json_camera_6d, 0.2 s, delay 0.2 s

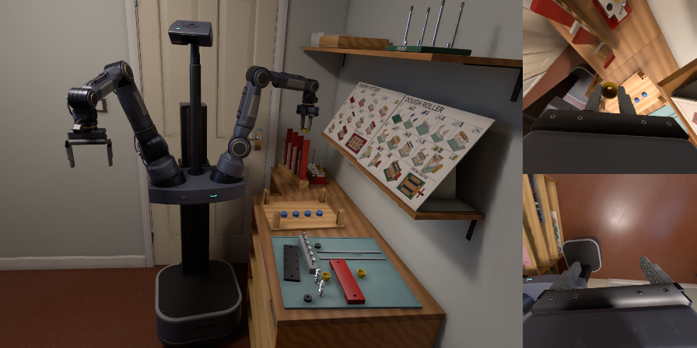R -596 -39 1137, -6 93 37, -96 5 -28, 110. L 238 -246 1744, -6 93 37, 78 27 -56, 29. Base. Camera 772, 7 -93 -37
{"right": {"position": [-0.596, -0.039, 1.137], "rotation": [0.279, 0.373, -0.885, -0.958, 0.046, -0.283], "gripper": 0.110}, "left": {"position": [0.238, -0.246, 1.744], "rotation": [0.620, -0.256, 0.742, 0.783, 0.271, -0.560], "gripper": 0.029}, "base": [0.000, 0.000, 0.000]}

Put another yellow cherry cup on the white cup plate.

{"right": {"position": [-0.596, -0.039, 1.137], "rotation": [0.279, 0.373, -0.885, -0.958, 0.046, -0.283], "gripper": 0.110}, "left": {"position": [0.239, -0.256, 1.754], "rotation": [0.620, -0.260, 0.741, 0.783, 0.274, -0.559], "gripper": 0.021}, "base": [0.000, 0.000, 0.000]}
